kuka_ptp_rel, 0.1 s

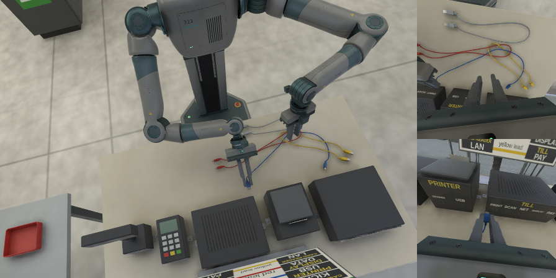R joints 50 12 -79 98 -3 -86 79, 701 28 919, 82 -1 -57, -1 -100 0, 16. L joints 83 52 -89 120 73 -83 -95, 572 261 1013, 20 -1 -98, -28 96 -6, 26. Torso joints 803. Base. Camera 952 -88 2010, -42 0 -91, 22 97 -10

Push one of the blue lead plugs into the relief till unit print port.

R: PTP_REL {A1 -0.19, A2 0.56, A3 0.16, A4 -0.63, A5 -0.05, A6 1.22, A7 -0.07}
R: GRIP(0.0)
